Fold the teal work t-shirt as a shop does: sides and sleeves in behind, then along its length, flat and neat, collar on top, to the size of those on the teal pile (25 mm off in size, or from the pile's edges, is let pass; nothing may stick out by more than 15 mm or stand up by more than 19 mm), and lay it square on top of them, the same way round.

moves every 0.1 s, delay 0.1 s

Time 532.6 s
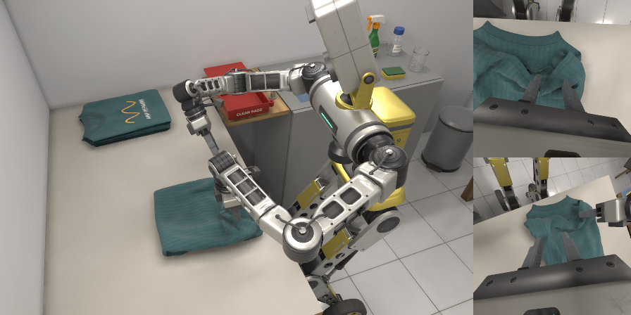C543 R484707475542582461505455411038e501688551 L500731431517598503513501401042e536683374

L500512501
L500506500
hold
hold
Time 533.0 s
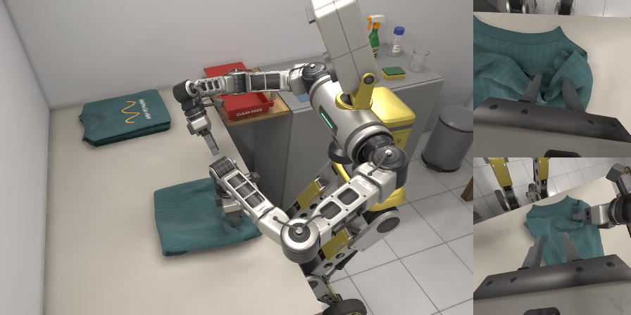C543 R484707475542582461505455411038e501688551 L500736431517598502513500401042e536684374

L500500500500500500490
hold
hold
hold
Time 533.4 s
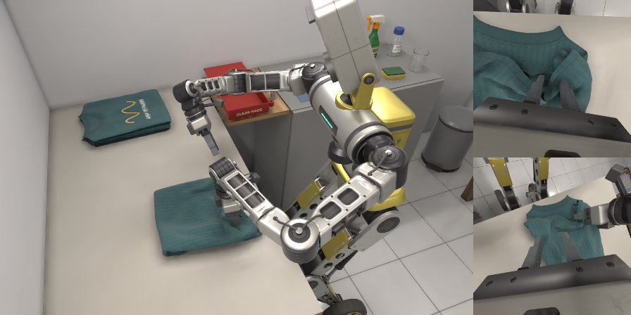C543 R484707475542582461505455411038e501688551 L500736431517598502513500401032e536684374

L500500500500500500489
hold
L500500500500500500490
hold
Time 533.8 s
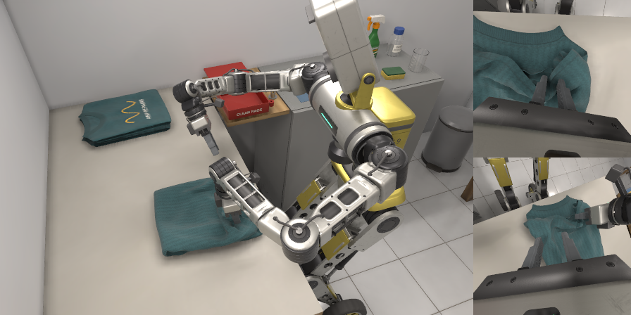C543 R484707475542582461505455411038e501688551 L500736431517598502513500401011e536684374

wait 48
L500500500500500500495
L500500500500500500495
hold
hold
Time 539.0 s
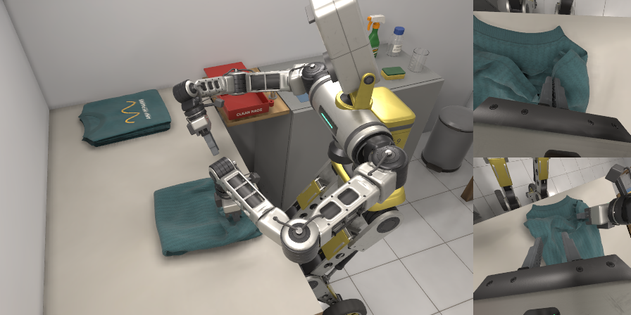C543 R484707475542582461505455411038e501688551 L500736431517598502513500401003e536684374

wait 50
L501496500
L503491500500502499500
L505485501500504498500
L509481502501505498500
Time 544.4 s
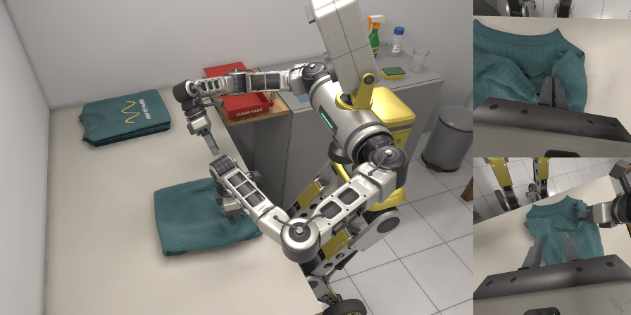C543 R484707475542582461505455411038e501688551 L501733431519598502510500400003e536683374

L513479502502505497500e501485494
L516480501503506497500e501482494
L518482502503507497500e504488492
L519485502503507497500
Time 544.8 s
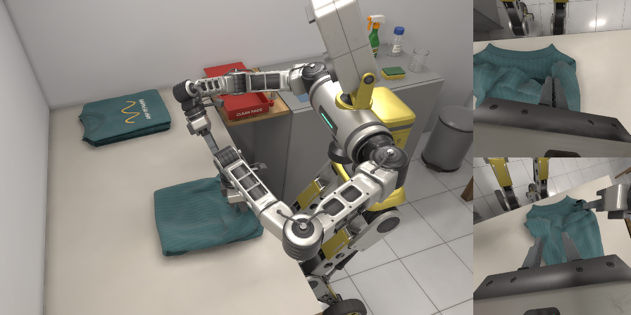C543 R484706475542582461505455411038e501688551 L508724432523597504500504400003e537677371

L515491502502505498500
L510495502502503498500
hold
hold
